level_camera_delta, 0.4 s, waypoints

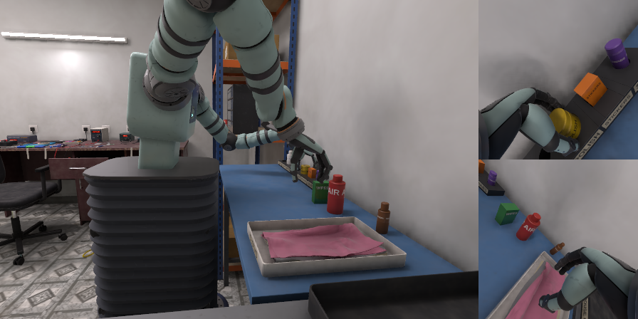R 170 157 588, 0 100 0, 100 0 8, 49, tips 12 9 104, 18 70 105, 4 70 105. L 315 258 1128, 0 100 1, -100 0 -4, 56, tips 13 -4 105, 18 -73 105, 4 -73 106. Base. Camera 308, 0 19 98, 100 -1 0

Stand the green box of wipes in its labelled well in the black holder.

R500500500500500500501t500500500i500500500m500500500 L499453495500502500501t500499500i500501500m500500500 B500500500
